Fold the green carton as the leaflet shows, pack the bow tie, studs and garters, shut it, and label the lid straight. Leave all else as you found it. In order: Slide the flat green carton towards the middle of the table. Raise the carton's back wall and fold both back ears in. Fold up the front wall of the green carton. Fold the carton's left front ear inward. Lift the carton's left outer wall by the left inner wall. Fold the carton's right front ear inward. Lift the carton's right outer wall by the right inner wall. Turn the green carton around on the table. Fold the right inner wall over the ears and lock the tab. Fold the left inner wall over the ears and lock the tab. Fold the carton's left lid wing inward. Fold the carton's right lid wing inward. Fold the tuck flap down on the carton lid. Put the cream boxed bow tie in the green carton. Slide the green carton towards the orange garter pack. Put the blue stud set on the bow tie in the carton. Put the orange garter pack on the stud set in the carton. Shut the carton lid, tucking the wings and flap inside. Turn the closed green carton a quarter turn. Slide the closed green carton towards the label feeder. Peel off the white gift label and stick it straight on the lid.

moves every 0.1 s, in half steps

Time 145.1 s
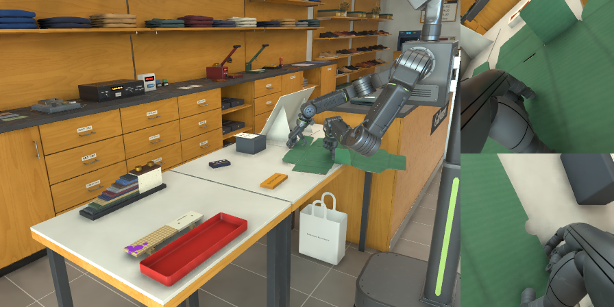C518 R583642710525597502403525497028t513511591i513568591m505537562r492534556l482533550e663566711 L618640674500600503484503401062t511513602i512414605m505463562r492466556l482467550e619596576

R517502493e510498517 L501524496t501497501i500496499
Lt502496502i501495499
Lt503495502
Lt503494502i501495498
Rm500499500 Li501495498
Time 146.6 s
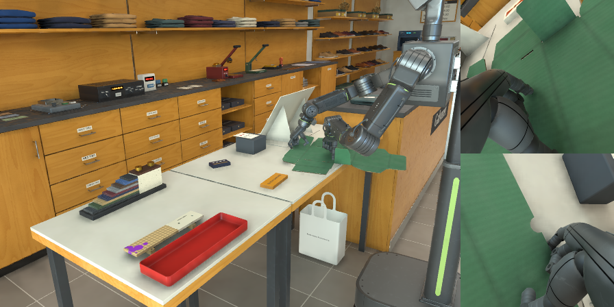C518 R585642709525597502403525497028t513511591i513568592m505536562r492534556l482533550e665566713 L617641674499600499483499401064t513512603i513408602m505463562r492466556l482467550e618596578

R507484500 L501524498496500499500t504489503i501501500
R507476500 Li500502501
R510468500500500500500
R512460496500500503500 Lt503488503i500503501
R520454492499498504500i501496499 L503524500i500504501
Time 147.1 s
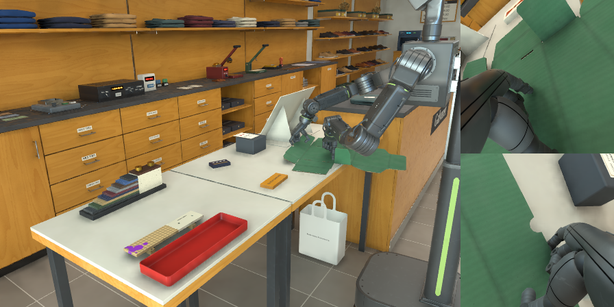C518 R586637708525597501403525498029t513511591i512570593m505536562r492534556l482533550e667564717 L617641674499600499483499401064t513512603i513407602m505463562r492466556l482467550e618596578

R527452490498500506500i501496498 Li500505502
R526460491i501495498 Lt502488503i500506502
Li500507503
Ri501494498m500501500 Li500508503
Li500508503
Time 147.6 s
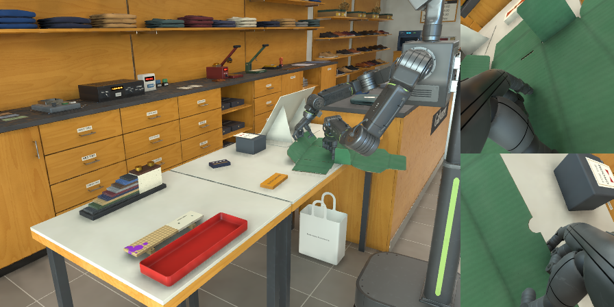C518 R590631707523597501403523498029t513511591i513569592m505536562r492534556l482533550e672562723 L617640674499600499483499401064t513512603i513408603m505463562r492466556l482467550e618596578

Ri501494498 Li500509503
Ri501494498 Lt502489503
Li500509503
Ri501494498m500500501 Lt502490502i500510503
Lt501491502
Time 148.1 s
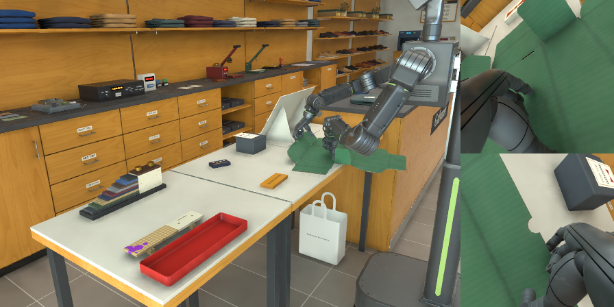C518 R590631707523597501403523498029t513511591i513568592m505537562r492534556l482533550e672561723 L617640674499600500483500401064t513513602i513408603m505463562r492466556l482467550e618596578

R508494499500498503500 Li500511504
R520484492i501494498 Lt501492502
R535476485501498506500i501494497 Li500512504
R547476482e539488535 Li500513504
R552480478e542490534 Lt501493502
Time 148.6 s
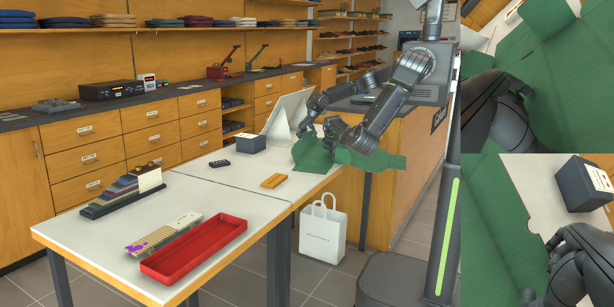C518 R595628704521598502402521498028t513511591i513567591m505537563r492534556l482533550e676561727 L617640674499600500483500401064t513513602i513409603m505463562r492466556l482467550e618596578

R552490478499500502500e538492529 Li500513504
R549498478i501495499 Li501514504
R545506481 Lt501492502
R541512483 Li501514504
R539520483 Lt501492502
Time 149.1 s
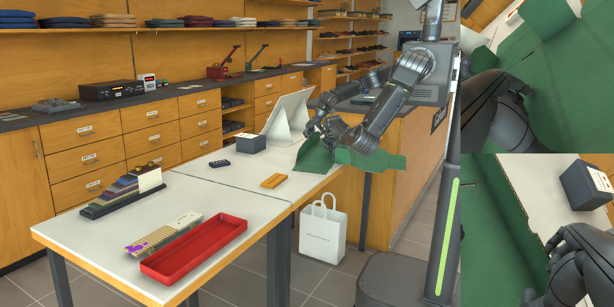C518 R602627701519598501402519498030t513511591i513570590m505537563r492534556l482533550e683560731 L617640674500600501483501401064t513513602i513409603m505463562r492466556l482467550e618596578

R536524484i501492500m500500499
Ri501490500 Lt501493501i501515504
Ri501489501 Lt501494501i501516505
Ri502487501m500500501
Ri502486501 Li501517505
Ri502485500 Li501518505
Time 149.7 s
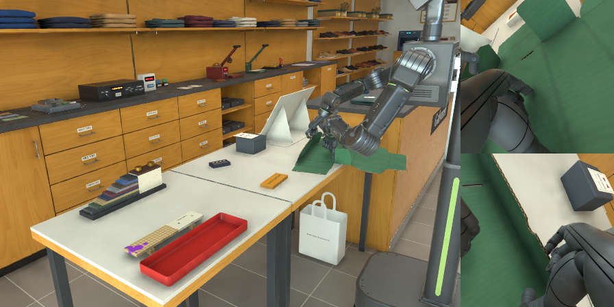C518 R605627699518598501402518499031t513511591i512572590m505537562r492534556l482533550e685561732 L617640674500600502483502401064t513512602i513409603m505463562r492466556l482467550e618596578

Ri502484500
Rm500500502 Li501518505
Ri502483500
Ri502482500 Lt500494501
Li501518504
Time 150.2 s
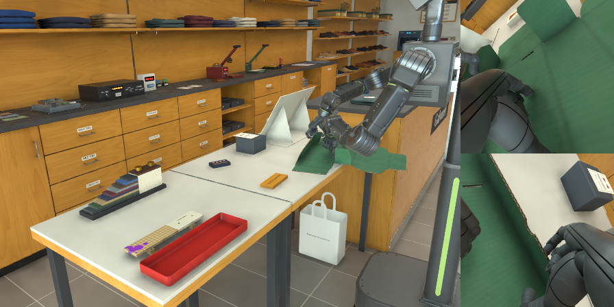C518 R605627699518598501402518498030t513511591i513571591m505536563r492534556l482533550e685561732 L617640674500600502483502401063t513512602i513410603m505463562r492466556l482467550e618596578

Ri503482500
Ri503482499 Li501519504
Li501520505
Ri502482499m500500499
Li501521505
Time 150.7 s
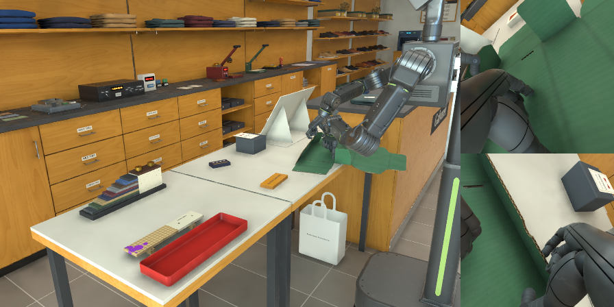C518 R605627699518598501402518498028t513511591i513568591m505537563r492534556l482533550e685561732 L617639674500600502483502401062t513511602i513410603m505463562r492466556l482467550e618596578

hold
Li501521505
hold
Ri502485498
hold
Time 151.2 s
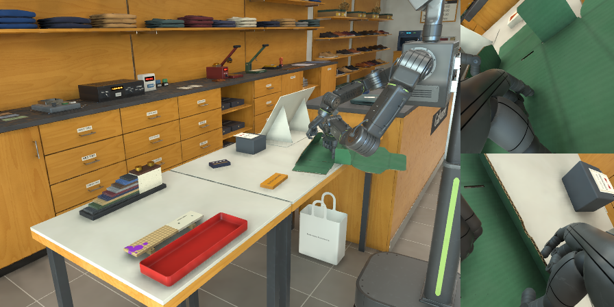C518 R605628699519598501402519498027t513511591i513565592m505537563r492534556l482533550e685561732 L617640674500600502483502401061t513511602i513412604m505463562r492466556l482467550e618596578

Li501522504
Ri501493499 Lt499495501i501516502
Ri500499500 Li501514502
Ri500501500 Lt499496501i501513502
Ri500504500 Li500513503
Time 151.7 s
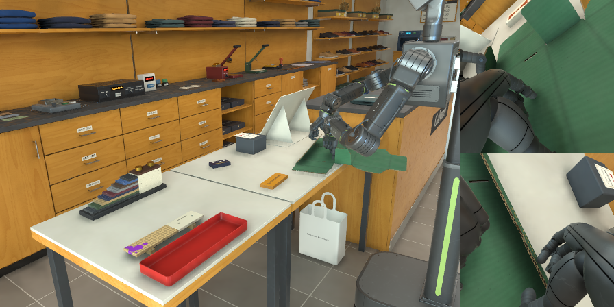C518 R607629699520598501402520498023t513511591i514557591m505537562r492534556l482533550e685561732 L618640675500600501483501401058t513510603i513416605m505463562r492466556l482467550e618596578

Ri500506500 Li500512502
Ri499507501 Li500511502
Ri499507501 Li501509502
Ri499507501 Li501507501
Ri499505501 Li501506501
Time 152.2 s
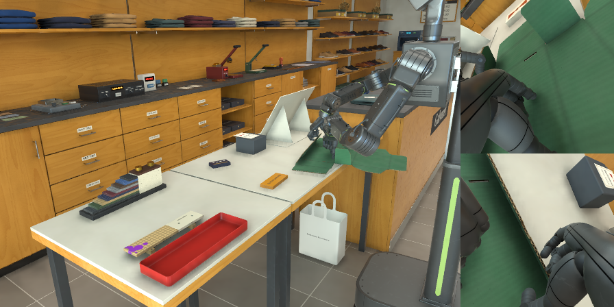C518 R607629699520598501402520498028t513511591i513567591m505537562r492534556l482533550e685561732 L618640675500600501483501401057t513509603i513417606m505463562r492466556l482467550e618596578

Ri500504501 Lt500497500i501505501
Li501504501
Li501503500
Ri500499500
Ri500498500 Li500502500
Ri500497500 Li500501500
Li500499499
Ri501496500 Li500498499
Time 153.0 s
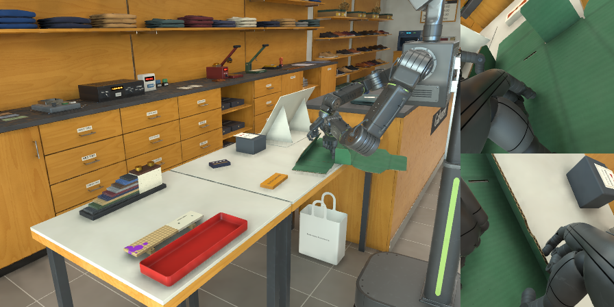C518 R607629699520598501402520498030t513511591i513570592m505537562r492534556l482533550e685561732 L618640674500600500483500401057t513509602i513415605m505463562r492466556l482467550e618596578

Li500497498
Ri501495500 Li500497498
Li500496498
Li500495497
Ri501495499 Li500495497
Li500494497
Ri501495499
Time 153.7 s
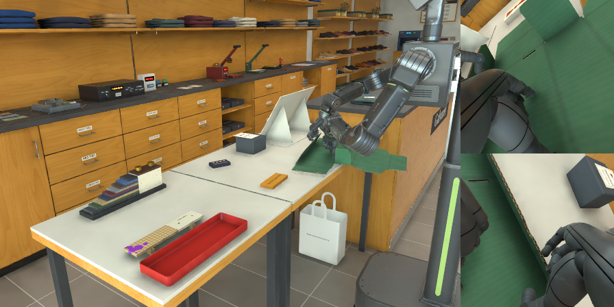C518 R607630699520598501402520498029t513511591i513569592m505537562r492534556l482533550e685562732 L617640674499600499483499401057t513508603i513413604m505463562r492466556l482467550e618596579

Ri501495499 Li499493496
hold
Ri501494499
Li500492496
Li500492496
Li500492496
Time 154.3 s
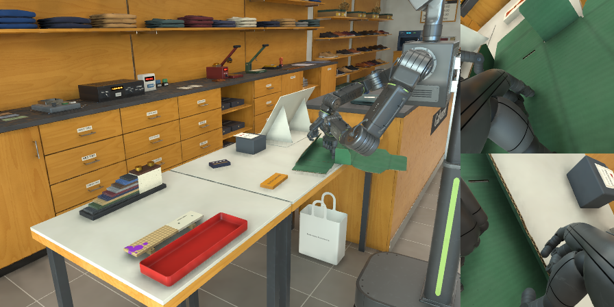C518 R607630699520598501402520498028t513511591i513567591m505537562r492534556l482533550e685562732 L618640674499600499483498401058t513507603i513411604m505463562r492466556l482467550e618596579

Li500491495
hold
Li500491495
Li500491495
Ri501496500 Li500491495
Ri501497500 Li500491495
Li500490495
hold
hold
Ri500497499 Li500491495
Ri500498499 Li500491495
Li500491495
Lt500499500
Ri500498500 Li500492495
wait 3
Ri500498500 Lt501499500
Li500493496
Li500493496
Li500493496
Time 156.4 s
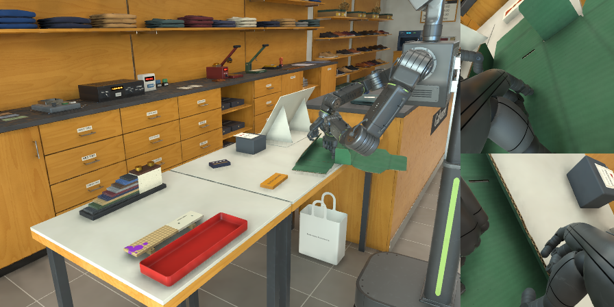C518 R607629699520598501402520498028t513511591i513567591m505537562r492534556l482533550e685561732 L617640674499600498483498401059t513507602i513409603m505463562r492466556l482467550e618596579

Ri500499500 Li500493496
Li500493496
Li500494496
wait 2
Ri500499501
hold
Li500494497
hold
Ri500499500 Lt502499501
Li500495497
Li500495497
R503508500
R508514499 Lt502499500
R513522495
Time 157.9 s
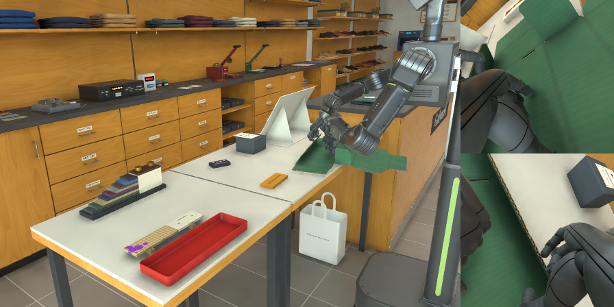C518 R607630699520598501402520498028t513511591i513567591m505537562r492534556l482533550e685562732 L617640674499600498483498401059t513508603i513409603m505463562r492466556l482467550e618596579

R516526494
R513524495
hold
R502494501i500500501
R496464502
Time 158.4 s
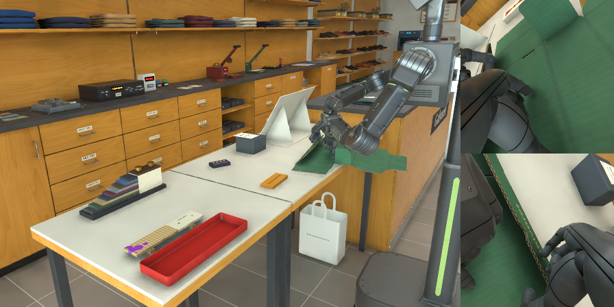C518 R609632698520598501402520498028t513511591i513568591m505537562r492534556l482533550e687563732 L617640674499600498483498401059t513508602i513409603m505463562r492466556l482467550e618596579

R491436506i500500501
R486416510499498502500 Li500495497
R485422521497496508500 Li500495497
R482442536496490517500 Li500495497
R480466552493484527500 Lt502499500i500495497
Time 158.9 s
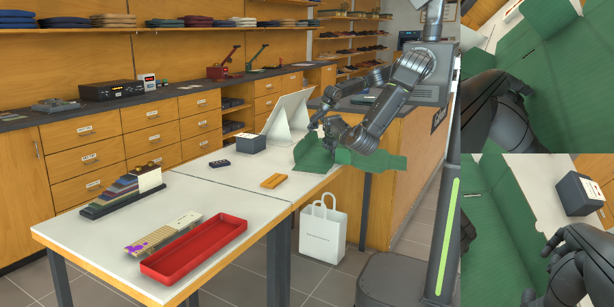C518 R606619701515599500401515494028t513511591i513567592m505537562r492534556l482533550e688558735 L617640674499600498483498401059t513508602i513409603m505463562r492466556l482467550e618596579

R480484564490478535500e547488523 Li500495497
R479496571490474539500 Li500495497
R479500575490474542500 Lt503499501i500495497
R480502577489474544500 Li500495497
R479502578489474544500 Li500495497
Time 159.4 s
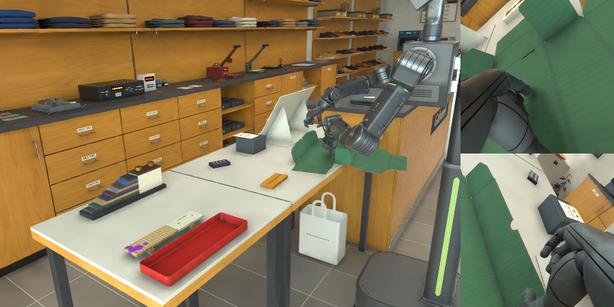C518 R601617715490599493403488477028t513511591i513567592m505537562r492534556l482533550e697556739 L617640674499600498483498401059t513508602i513410603m505463562r492466556l482467550e618596579

R478504580489476544500 Li500495497
R475504580491476545500
R475504580491476545500
R476504579491474545500
R481504565492478539500
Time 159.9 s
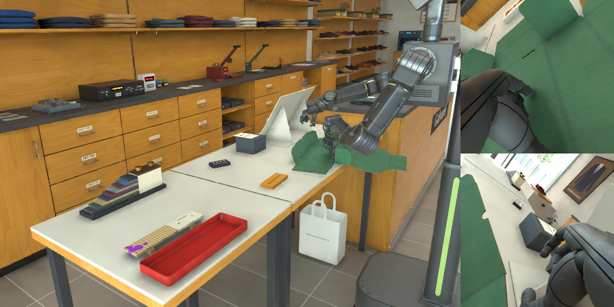C518 R596618728467593483414463464028t513511591i513567592m505537562r492534556l482533550e700567735 L617640674499600498483498401059t513508603i513410603m505463562r492466556l482467550e618596579

R488504541495486528500
hold
hold
Li500495497
hold
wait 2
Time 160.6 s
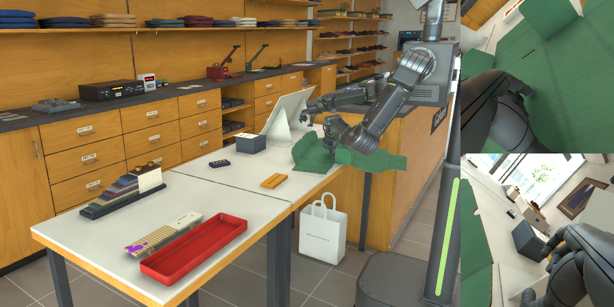C518 R595618733457588479422452460028t513511591i513567592m505537562r492534556l482533550e697572731 L617640674499600498483498401059t514508603i513410603m505463562r492466556l482467550e618596579

hold
hold
hold
hold
hold
hold
hold
Li501494497
hold
hold
Li500494497
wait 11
Li500494497
hold
hold
R502522501
R503552502500502500500
R510570500
R517572497
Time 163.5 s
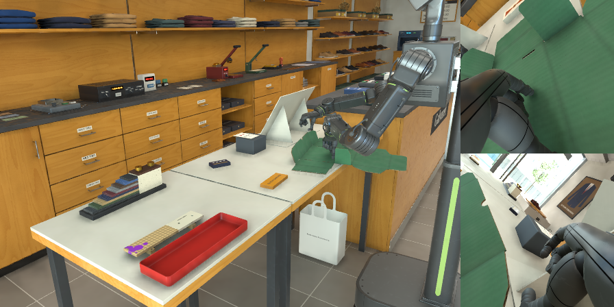C518 R595625733456588479422452461028t513511591i513567592m505537562r492534556l482533550e696575729 L617640674499600498483498401059t514508603i513410603m505463562r492466556l482467550e618596579

R530546482500498500500
R544516465500492500500
R550492450500488500500e564496520
R550480440500484500500
R538476429498484499500
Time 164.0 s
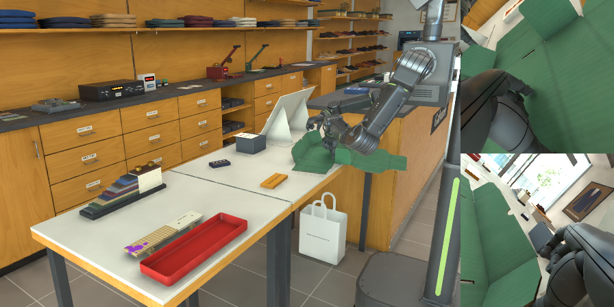C518 R604627725458588477424452456028t513511591i513567592m505537562r492534556l482533550e705577729 L617640674499600498483498401059t513508603i513410603m505463562r492466556l482467550e618596579

R524478421498482499500
R503482416498482499500
R484490418498482499500
R464500423500486500500
R447508433500488500500
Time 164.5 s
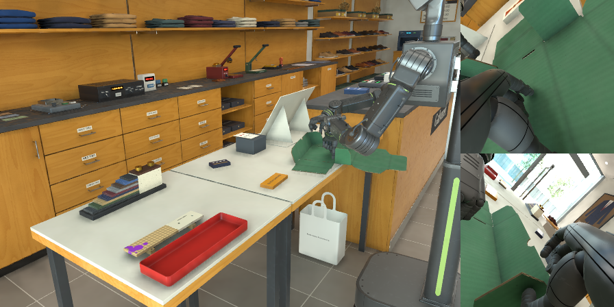C518 R603624709461588472429452448028t513511591i513567592m505537562r492534556l482533550e706576730 L617640674499600498483498401059t513508603i513409603m505463562r492466556l482467550e618596579

R431514449e428510474
R422520465t501500500e417508466
R436518480
R460512491
R487486498 Li500495497
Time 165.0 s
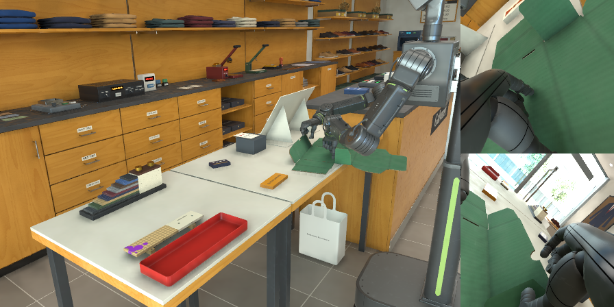C518 R591627703462588471431452446028t514511591i513567592m505537562r492534556l482533550e693578724 L617640674499600498483498401059t514508603i513409603m505463562r492466556l482467550e618596579

R507454500t500500499 Li500495497
R530436506502502497500 Li500495497
R554438514505504493500 Li500495497
R580456525508508486500 Li500495497
R608478534511510481500t499499500 Li500495497
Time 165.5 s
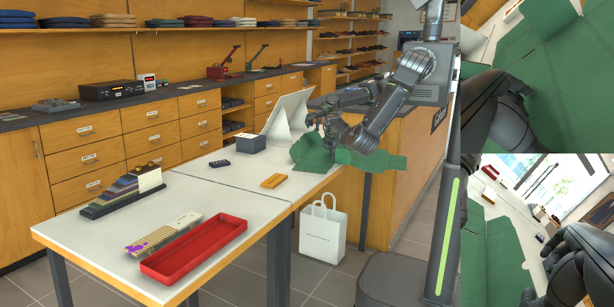C518 R600617706465590475427457447028t514512590i513567592m505537562r492534556l482533550e700571732 L617640674499600498483498401059t514508603i513409603m505463562r492466556l482467550e618596579

R624492543513512478500e605426556 Li500495497
R634502545516514474500 Li500495497
R630508552514514476500 Li500495497
R623518557512514476500 Li500495497
R600532573508514481500 Li500495497
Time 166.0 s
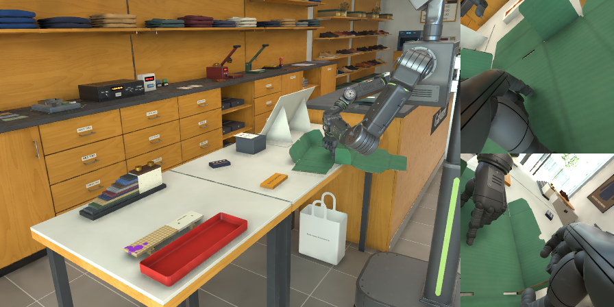C518 R623617714476596487418472450029t513511590i513567592m505537562r492534556l482533550e721558741 L617640674499600498483498401059t513508603i513410603m505463562r492466556l482467550e618596579

R580550588508512486500 Li500495497
R557564603504510491500 Li500495497
R543574613503510495500 Li500495497
R534580619501510498500
R531582620500510500500
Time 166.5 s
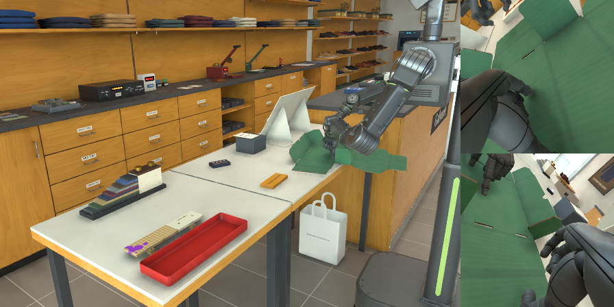C518 R636631737481598491412479457029t513511590i513567592m505537562r492534556l482533550e728560740 L617640674499600498483498401059t513508603i512410603m505463562r492466556l482467550e618596579

R524566595500508500500e485534487
R514542556
R504518525 Li501495497
hold
Li501494497
hold
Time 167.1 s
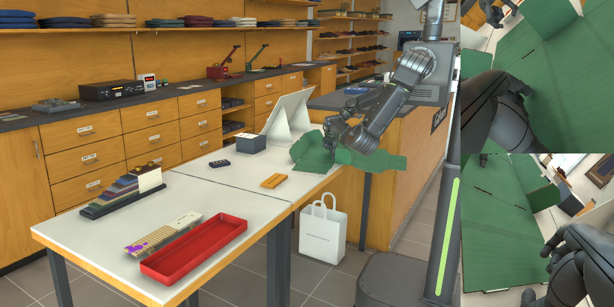C518 R639637746480598492411479459029t513511590i513567592m505537562r492534556l482533550e726564738 L617640674499600498483498401059t513508603i513410603m505463562r492466556l482467550e618596579

hold
hold
R498502503
hold
hold
hold
R497502500
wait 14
Li501495497
Li501495497
Li501495497
Li501495497
Li501495497
Li501495497
Li501495497
Li501495497
Li501495497
hold
Li501495497
hold
hold
R496510502 Li501494497
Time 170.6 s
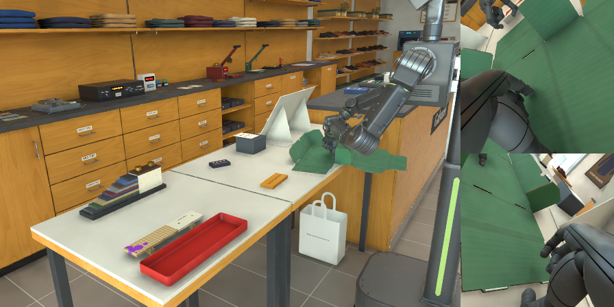C518 R638637746481598492411479459029t513511590i513567592m505537562r492534556l482533550e726564738 L617640674499600498483498401059t513508603i513410603m505463562r492466556l482467550e618596579

R492522501
R490530500
R491532499
R493524495
R492516490
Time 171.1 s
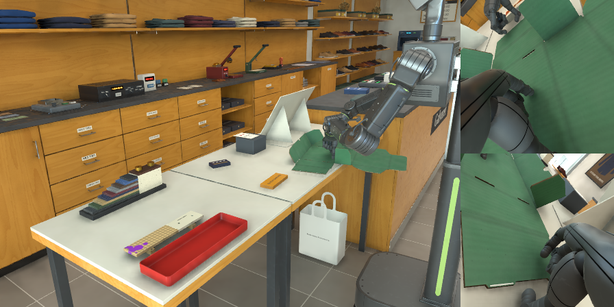C518 R637642746481598491411479459029t513511590i513567592m505537562r492534556l482533550e723568736 L617640674499600498483498401059t513508603i513410603m505463562r492466556l482467550e618596579

R490508483
R487506476
R489504480t501500500
R492504487t502500500
R496498492
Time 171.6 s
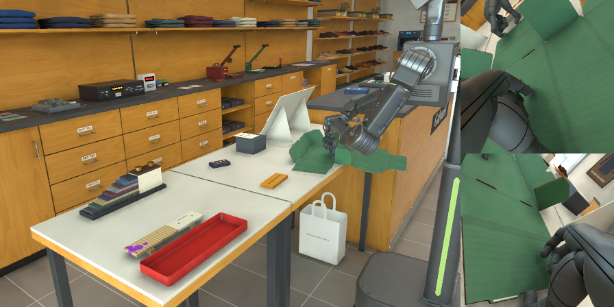C518 R636642744481598492411479459029t511510590i513567592m505537562r492534556l482533550e723568736 L617640674499600498483498401059t513508603i513409603m505463562r492466556l482467550e618596579

R496492495t504501500
R497490498
R499492502t505502500
R503498507t505502499
R504504512t505502499
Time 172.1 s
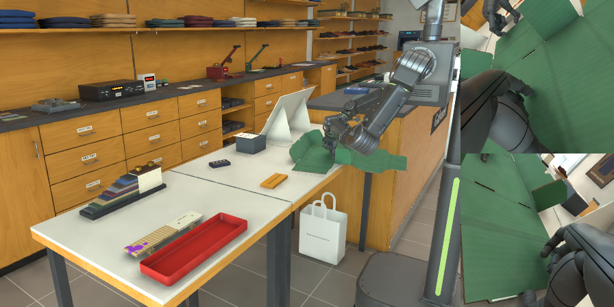C518 R636641744481598492411479459029t512510591i513567592m505537562r492534556l482533550e723567737 L617640674499600498483498401059t513508603i513410603m505463562r492466556l482467550e618596579

R505510511500502500500 Li500494497
R501514508
R499514502t499500500
R496508495t498499500
R492508487t497499500
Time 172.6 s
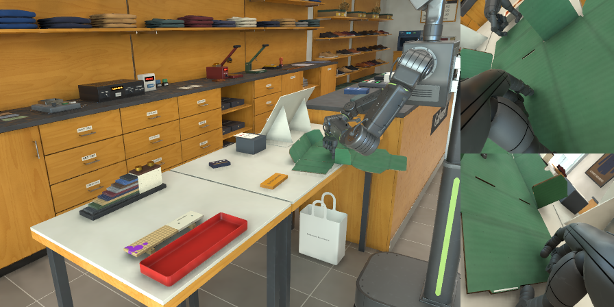C518 R637642745481598492411479460027t515512590i513567592m505537562r492534556l482533550e723568736 L617640674499600498483498401059t513508603i512409603m505463562r492466556l482467550e618596579

R488506482t497499500
R488506482t498499500 Li501495497
Li501495497
R494498491 Li501495497
R493490493
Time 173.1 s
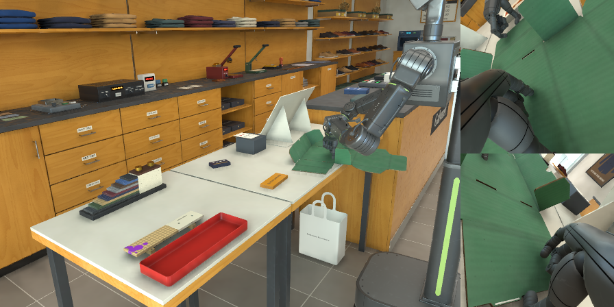C518 R636642743481598493411480460029t510510591i513567592m505537562r492534556l482533550e723568736 L618640674499600498483498401059t513508603i512410603m505463562r492466556l482467550e618596579

R492472490t503501500
R492454487t504502500e511468515
R488434479t505502500 Li501494497
R483420469t506503499
R478414458
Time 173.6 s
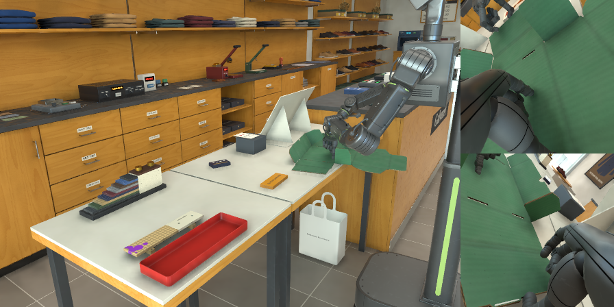C518 R635635742481598493411479459030t510509591i513567592m505537562r492534556l482533550e726562739 L618640674499600498483498401059t513508603i512410603m505463562r492466556l482467550e618596579

R476414451t505503499 Li502494497
R471418443t505503499 Li502494497
R469424437 Li502494497
R466432430t504501499 Li501494497
R464440426e480474511 Li501494497
